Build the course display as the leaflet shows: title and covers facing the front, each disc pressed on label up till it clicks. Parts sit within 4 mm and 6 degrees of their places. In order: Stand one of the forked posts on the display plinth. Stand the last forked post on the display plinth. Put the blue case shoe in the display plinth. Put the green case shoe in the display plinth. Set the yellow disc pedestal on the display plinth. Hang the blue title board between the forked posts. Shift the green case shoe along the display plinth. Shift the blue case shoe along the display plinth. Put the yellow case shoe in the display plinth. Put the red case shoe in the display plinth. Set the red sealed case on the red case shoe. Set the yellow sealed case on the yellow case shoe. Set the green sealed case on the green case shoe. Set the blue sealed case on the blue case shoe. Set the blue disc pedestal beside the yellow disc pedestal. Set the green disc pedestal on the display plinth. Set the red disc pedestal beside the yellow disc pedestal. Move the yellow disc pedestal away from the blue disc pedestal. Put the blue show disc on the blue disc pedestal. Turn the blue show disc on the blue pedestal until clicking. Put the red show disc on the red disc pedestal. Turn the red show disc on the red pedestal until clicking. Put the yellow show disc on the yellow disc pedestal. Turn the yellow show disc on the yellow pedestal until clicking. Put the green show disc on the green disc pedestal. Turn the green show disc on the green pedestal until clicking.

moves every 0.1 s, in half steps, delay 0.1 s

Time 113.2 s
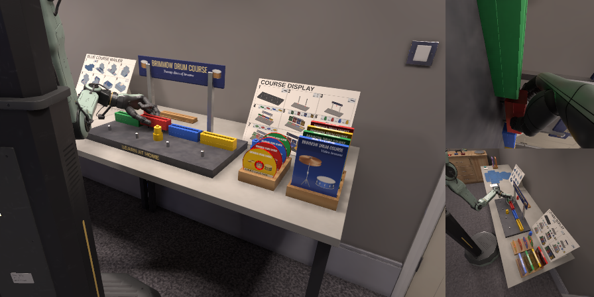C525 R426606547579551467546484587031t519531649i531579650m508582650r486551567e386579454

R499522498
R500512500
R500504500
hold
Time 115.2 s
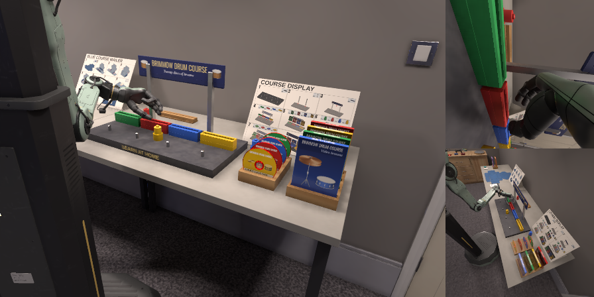C525 R433595541579552467546485587049t520522649i531589650m508590650r486548579e389581446

R585464421499498503500
R588464420497498503500
R589464421497498503500
R591466425499498503500
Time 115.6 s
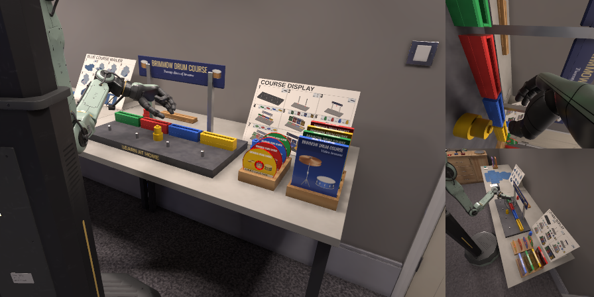C525 R452588524577555468545488589049t520522649i531589650m508590650r486548579e392582431

R592468431500498504500
R591470440500498504500
R590474447498500505500
R588476453498500505500
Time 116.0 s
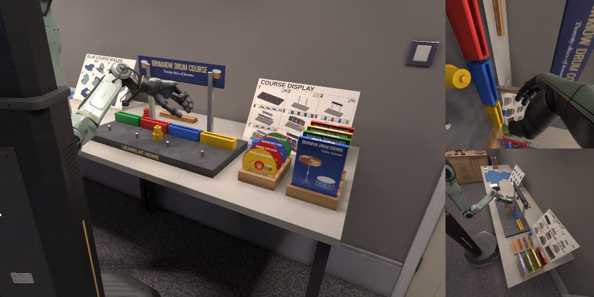C525 R472581509575558469544491589049t520522649i531589650m508590650r486548579e391582425

R590478461499500507500
R594478465499502507500
R600480469499502507500
R606482471500500509500
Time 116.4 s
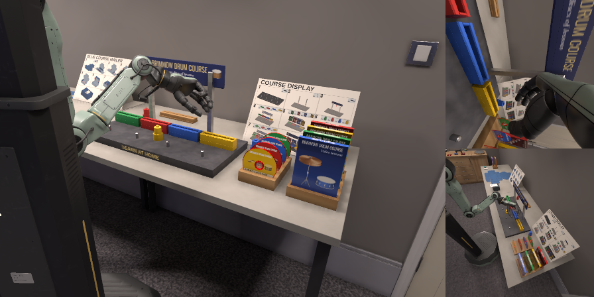C525 R492576500571562468545494589049t520522649i531589650m508590650r486548579e396582433

R613482468500500509500
R618482465500502509500
R620482464502502508500
R619484463501502506500
